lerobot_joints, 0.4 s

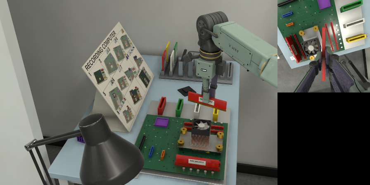R joints -82 105 70 128 66 95 -32, 562 85 189, 1 -1 -100, -30 -95 0, 6. Torso joints 621. Base. Camera 509 1024 809, 24 -81 -54, -97 -25 -5
{"j1.pos": -82.3, "j2.pos": 105.1, "j3.pos": 70.1, "j4.pos": 127.9, "j5.pos": 65.8, "j6.pos": 95.1, "j7.pos": -32.0, "grip.pos": 5, "t1.pos": 620.7, "forward.pos": 0.0, "left.pos": 0.0, "turn_left.pos": 0.0}

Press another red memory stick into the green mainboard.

{"j1.pos": -91.2, "j2.pos": 101.4, "j3.pos": 76.7, "j4.pos": 123.3, "j5.pos": 73.2, "j6.pos": 94.2, "j7.pos": -30.0, "grip.pos": 0, "t1.pos": 620.6, "forward.pos": 0.1, "left.pos": -0.1, "turn_left.pos": 0.0}
